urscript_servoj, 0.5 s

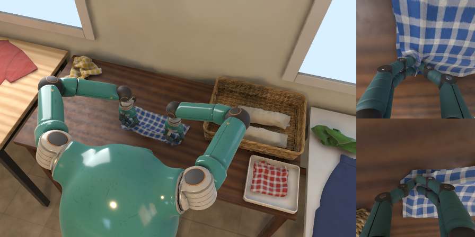R joints 91 37 -95 96 82 -66 -2, 427 -53 777, 0 0 -100, 13 99 0, 3, tips 0 -11 144, 12 9 146, -12 9 146. L joints 81 55 -88 100 -100 67 -34, 449 183 777, 0 -1 -100, -15 -99 1, 4, tips 0 13 145, 12 -8 145, -12 -9 146. Torso joints 468. Base. Camera -331 -268 2050, 56 15 -81, 27 -96 2
servoj([1.5844, 0.6449, -1.6654, 1.6781, 1.4290, -1.1432, -0.0427]) # right
rq_move(250) # right
set_thumb([0.000, -0.011, 0.144]) # right
set_index([0.012, 0.009, 0.146]) # right
set_middle([-0.012, 0.009, 0.146]) # right
servoj([1.4116, 0.9659, -1.5305, 1.7490, -1.7527, 1.1688, -0.5970]) # left
rq_move(247) # left
set_thumb([0.000, 0.013, 0.145]) # left
set_index([0.012, -0.008, 0.145]) # left
set_middle([-0.012, -0.009, 0.146]) # left
set_torso([0.468])
set_base([0.000, 0.000, 0.0000])

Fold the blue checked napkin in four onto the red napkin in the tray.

servoj([1.5795, 0.6560, -1.6681, 1.6853, 1.4253, -1.1402, -0.0456]) # right
rq_move(138) # right
set_thumb([0.000, -0.038, 0.145]) # right
set_index([0.012, 0.037, 0.146]) # right
set_middle([-0.012, 0.036, 0.146]) # right
servoj([1.4087, 0.9763, -1.5303, 1.7488, -1.7517, 1.1662, -0.6070]) # left
rq_move(168) # left
set_thumb([0.000, 0.028, 0.146]) # left
set_index([0.012, -0.033, 0.146]) # left
set_middle([-0.012, -0.033, 0.146]) # left
